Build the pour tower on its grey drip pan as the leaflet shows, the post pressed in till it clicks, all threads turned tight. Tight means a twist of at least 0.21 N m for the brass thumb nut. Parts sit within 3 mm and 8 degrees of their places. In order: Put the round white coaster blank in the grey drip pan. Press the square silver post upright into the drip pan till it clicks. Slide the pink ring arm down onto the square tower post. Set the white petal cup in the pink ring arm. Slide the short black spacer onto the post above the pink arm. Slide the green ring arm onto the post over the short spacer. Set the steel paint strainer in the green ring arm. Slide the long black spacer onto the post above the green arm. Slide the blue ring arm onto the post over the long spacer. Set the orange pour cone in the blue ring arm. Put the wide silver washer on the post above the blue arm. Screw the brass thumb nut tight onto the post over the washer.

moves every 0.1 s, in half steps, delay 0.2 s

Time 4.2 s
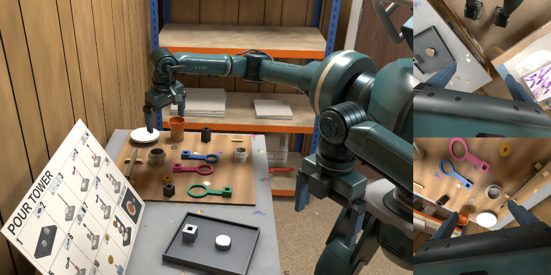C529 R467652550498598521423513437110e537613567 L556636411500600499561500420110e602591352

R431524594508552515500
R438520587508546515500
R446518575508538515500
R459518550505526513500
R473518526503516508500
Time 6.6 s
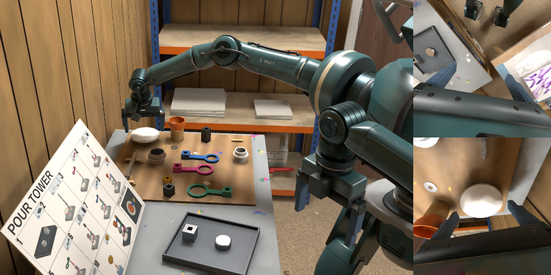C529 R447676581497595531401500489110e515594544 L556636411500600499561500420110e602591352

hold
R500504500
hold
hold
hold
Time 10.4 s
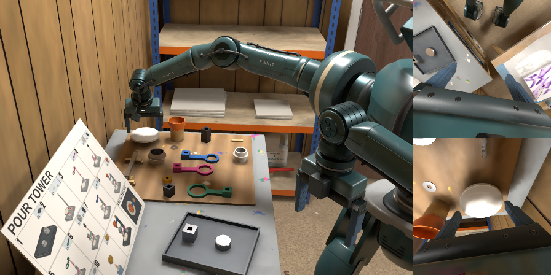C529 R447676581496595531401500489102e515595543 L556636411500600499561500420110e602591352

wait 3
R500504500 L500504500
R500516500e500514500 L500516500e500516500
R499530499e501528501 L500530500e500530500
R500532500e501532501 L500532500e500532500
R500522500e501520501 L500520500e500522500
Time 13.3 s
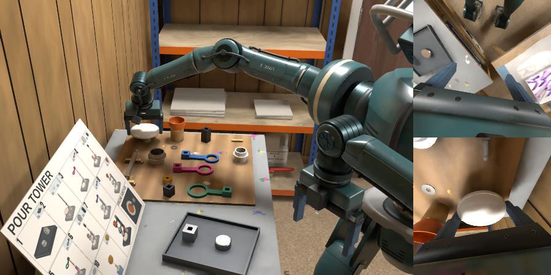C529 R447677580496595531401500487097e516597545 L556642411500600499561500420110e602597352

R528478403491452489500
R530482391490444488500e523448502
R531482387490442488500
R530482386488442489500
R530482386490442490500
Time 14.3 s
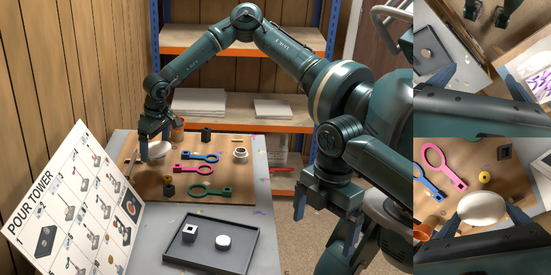C529 R463665525492599509457504410097e527575548 L556642411500600499561500420110e602597352

R550500396492442500500
R554504398490442502500
R559508402492440503500
R562510404490440505500
R565514407492442506500
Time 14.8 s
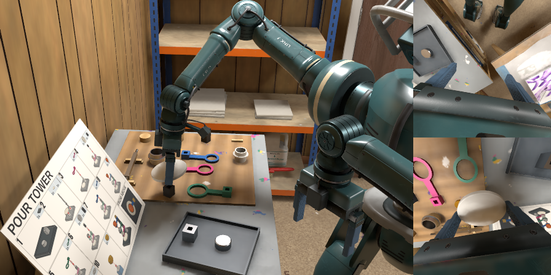C529 R476665497490599496512497401097e526572546 L556642411500600499561499420110e602597352

R567516404490442507500e482492464
R569516406492444509500
R567516407493444510500
R567516407492442512500
R563516414492446512500
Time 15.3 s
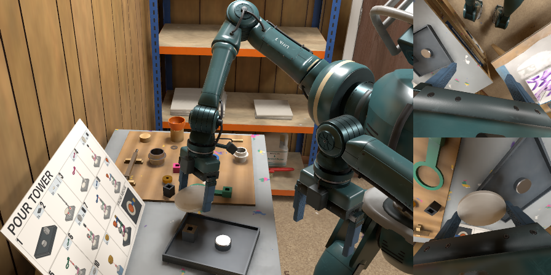C529 R494669471488598484563495422097e522571538 L556642411500600499561499420110e602597352

R558518423493452513500e473512444
R542520441495464509500e476520458
R527524462496478504500e482516464
R513518480497490503500e489510476
hold
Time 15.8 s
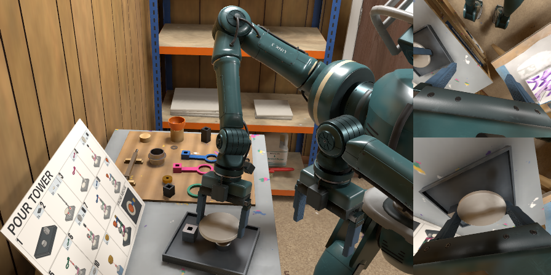C529 R509675451487596474590500456097e515571522 L556642411500600499561499420110e602597352

hold
R499500501500500500500
hold
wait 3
R501502501
R501506501500500503500
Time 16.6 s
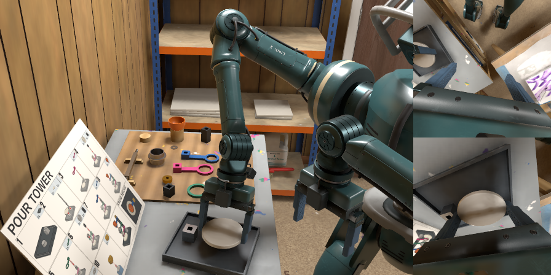C529 R510676449487595472591500459097e514572519 L556642411500600499561500420110e602597352

R501510501
R500510500
R500510500
R500510500
R500510500
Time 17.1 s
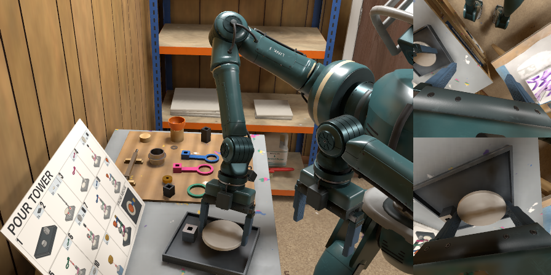C529 R510678449486595472591501458097e513574518 L556642411500600499561500420110e602597352

R500510500
R500510500
R500510500
hold
hold
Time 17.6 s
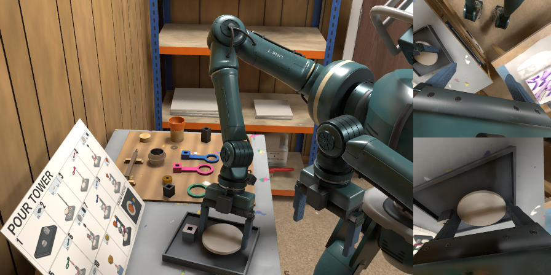C529 R510681449486595472591501459097e512576517 L556642411500600499561500420110e602597352

R500502500500500500513
hold
hold
hold
hold
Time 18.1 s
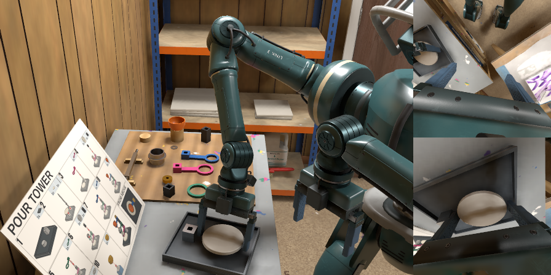C529 R510682449486595472591501459110e511576517 L556642411500600499561500420110e602597352

hold
R503480506
R505460513499502499500
R495446520497514494500
R483444530493528490500
R470452538488542486500
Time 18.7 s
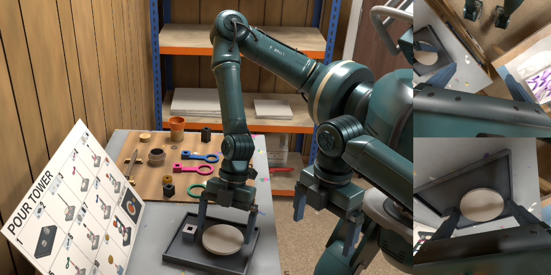C529 R510676451486595472590500457110e513573520 L556642411500600499561500420110e602597352

R461464545485552484500
R455472548485556481500
R455474548485554481500
R456474547484554479500
R458474548484554479500
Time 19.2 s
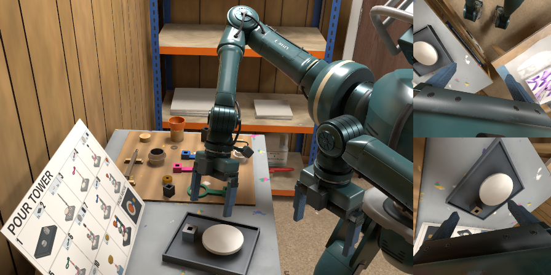C529 R501665463487593465562481424110e522575543 L556642411500600499561500420110e602597352

R456478550485554478500
R455482548485554478500
R455490548484554477500e526494519
R455496548485552475500
R454502550485552475500
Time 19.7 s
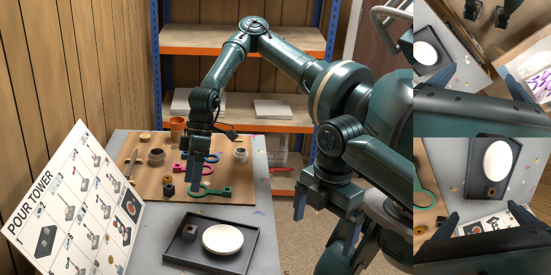C529 R489659476486589457511459410110e532586560 L556642411500600499561500420110e602597352

R455508551484552474500
R456512550485552472500
R455514548485552472500
R455516548483550471500
R456516550483548471500
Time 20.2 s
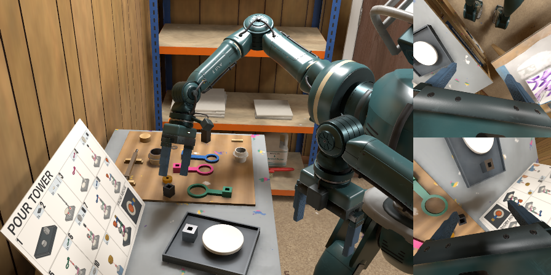C529 R477660490486586450457450425110e537585563 L556642411500600499561500420110e602597352

R461514545486544474500
R466512539488538475500
R474508528491530481500
R482506519494520489500
R492504509497508494500
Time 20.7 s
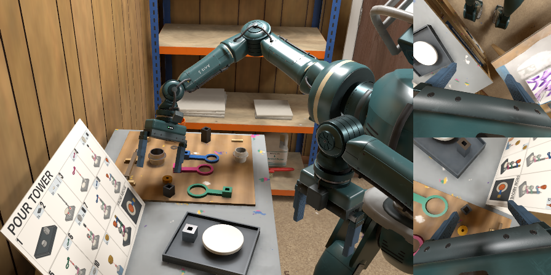C529 R467664502486582444420457458110e536590565 L556642411500600499561500420110e602597352

hold
R500500500
hold
hold
hold
B498498501
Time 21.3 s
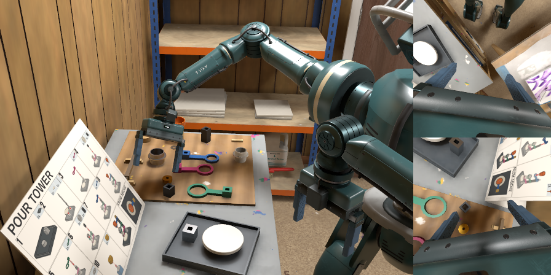C529 R465664503486581443416460464110e536591565 L556642411500600499561500420110e602597352

B494493506
B488486512
B483479518
B479472523
B476468526
B474467528
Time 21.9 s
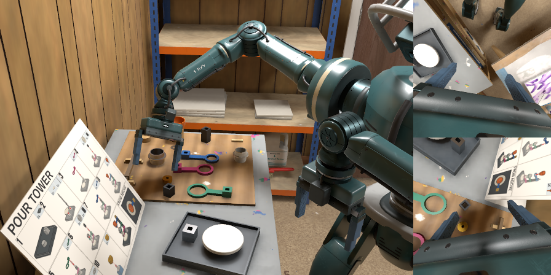C529 R464664505487581443417460461110e533591569 L559642415500600500563500422110e606597359

B474468528
B476470526
B480474522
B484479518
B489486512
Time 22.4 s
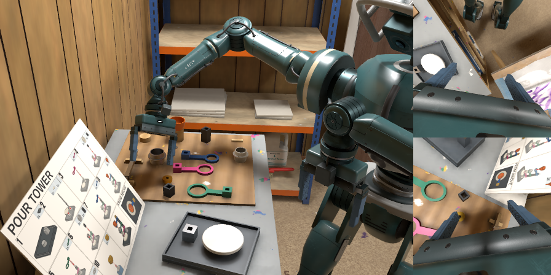C529 R461664511493581442422460453110e523591581 L564642431500600499571500429110e617597379

B495494506
hold
hold
hold
hold
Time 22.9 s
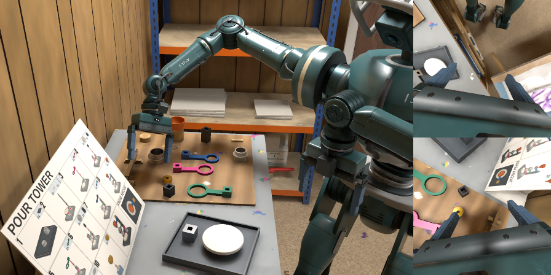C529 R459664512496581442424460450110e518591585 L565642437500600499573499432110e620597387

hold
hold
R492502506498508493500
R482506516495518487500
R471512525494526480500
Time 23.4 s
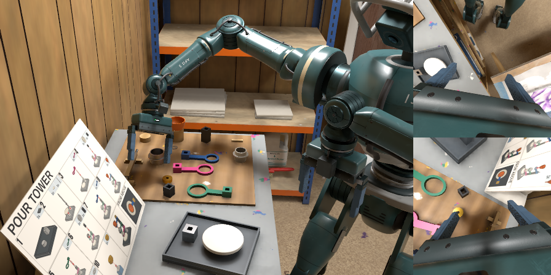C529 R459664512496581442424460450110e518591585 L565642437500600499573500432110e620597387

R463514531492534473500
R455516537490542466500
R452516540490544464500
R455518537490540466500
R462520532492534471500
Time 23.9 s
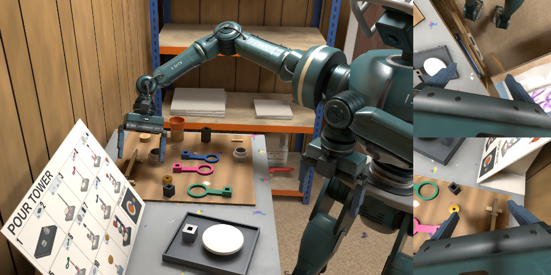C529 R451667519496578438406476475110e516597584 L565642437500600499573500432110e620597387

R473520524495526479500
R481520515497516486500
R490512507498508493500
hold
hold
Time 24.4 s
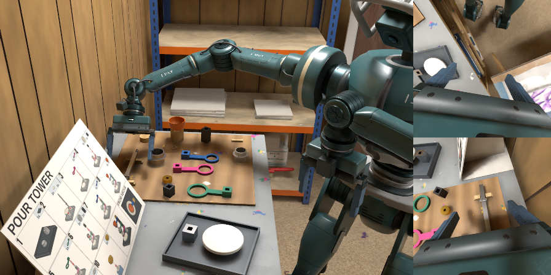C529 R442672527497574433400499504110e513610582 L565642437500600499573500432110e620597387

hold
hold
hold
hold
R499514499500500500460
R499528499500500500460
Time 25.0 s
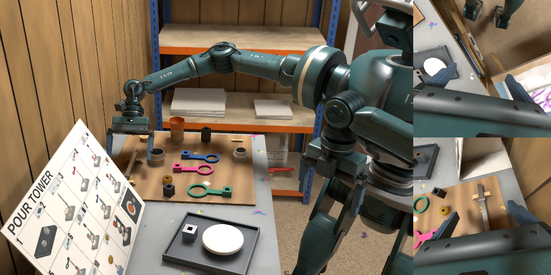C529 R442673527497574433400500505110e513611582 L565642437500600499573500432110e620597387

R500538497500500500460
R499540499500500500460
R499536499500500500460
R500524500500500500460
R501512501501500501460
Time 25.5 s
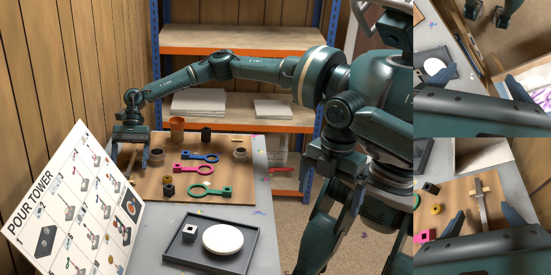C529 R441681527497574433400500505078e513617580 L565642437500600499573500432110e620597387

R501504499500500500466
hold
hold
hold
R500500500500500500470
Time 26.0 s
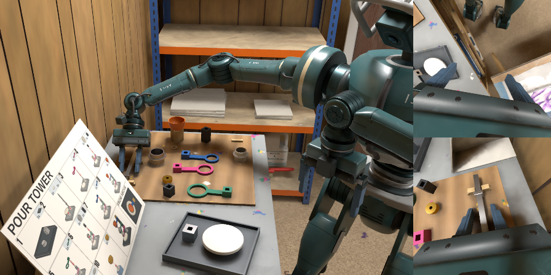C529 R441683527497574433400500505033e513619580 L565642437500600499573500432110e620597387

hold
hold
hold
hold
hold
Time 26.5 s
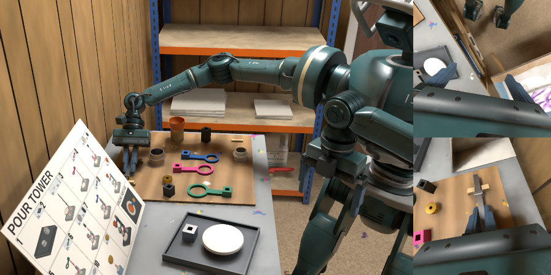C529 R441683527497574433400500505011e513619580 L565642437500600499573500432110e620597387

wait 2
R500478500
R501454499501498501500
R504426493502494507500
R511414485500486514500
R522426468500474527500
R532450454500462538500
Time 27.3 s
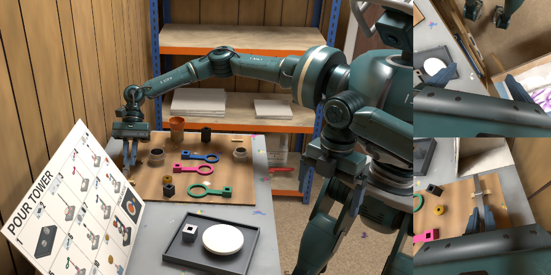C529 R442675526496575434400498503011e513612582 L565642437500600499573499432110e620597387

R536470449500456544500
R535480448502456545500
R535488448502458545500
R536488446502456545500
R536486449503456547500
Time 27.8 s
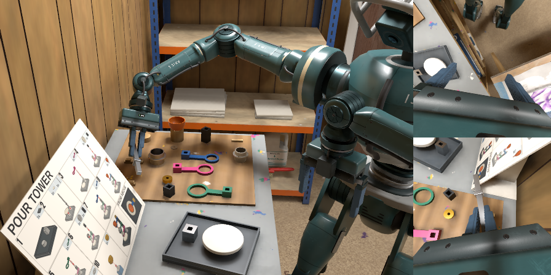C529 R450662514493574433411465470011e516597584 L565642437500600499573499432110e620597387

R536486446503458547500
R535488448504458545500
R535488448504458545500
R538488448504458545500
R538488448504458545500
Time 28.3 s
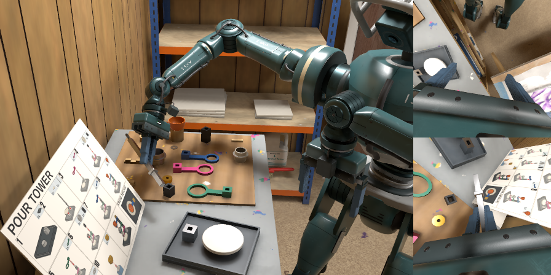C529 R459659500489573432453436439011e518594585 L565642437500600499573499432110e620597387

R536486446507458545500
R536488446507458545500
R536488446507458545500
R538488448507458545500
R538488448507458545500
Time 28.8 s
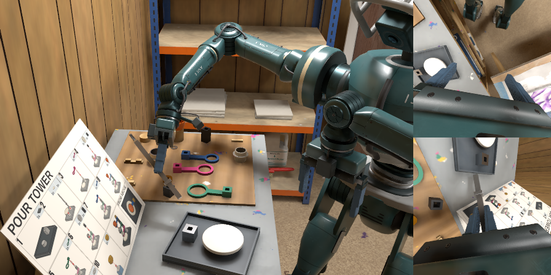C529 R469657485485571432511432427011e516597584 L565642437500600499573499432110e620597387

R536488446506460546500
R535486448507460548500
R535486448509460546500
R535488448510460545500
R536490446510460545500
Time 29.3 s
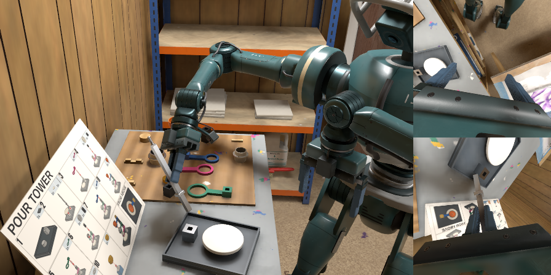C529 R479654471481569431564455437011e513613581 L565642437500600499573499432110e620597387

R534492452509464544500
R530496459508470538500
R522506471505478527500
R515512481503486517500
R507508493502492507500
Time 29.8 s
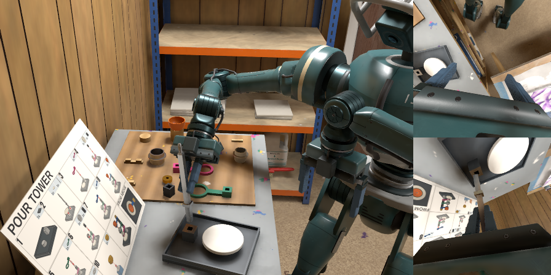C529 R488652458477568430592493462011e509630569 L565642437500600499573499432110e620597387

hold
R499498501500500500500
hold
hold
hold
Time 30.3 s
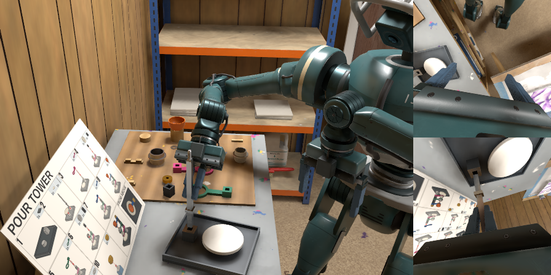C529 R490653455477567430595501469011e508633567 L565642437500600499573500432110e620597387

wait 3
R500502500
R500506500
R501510501
R501510501
R500510500
R500508500
R501510501
